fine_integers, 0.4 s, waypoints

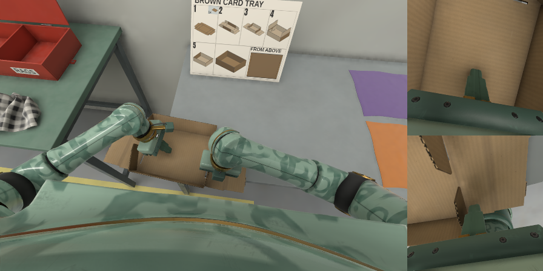R 266 -15 829, -4 7 -100, -9 -99 -7, 0. L 342 169 797, -2 -35 -94, -100 9 -2, 0. Base. Head 7 63. Camera 112 8 1400, 45 5 -89, 12 -99 0
26588,-1472,82946,-30675,1306,623,0,34245,16949,79730,19252,-21187,3721,0,0,0,0,1200,10994

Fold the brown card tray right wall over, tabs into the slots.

25939,-6351,82661,-29524,1356,272,0,34147,17027,78895,19278,-21201,3601,19,-3,0,-1,1197,10994
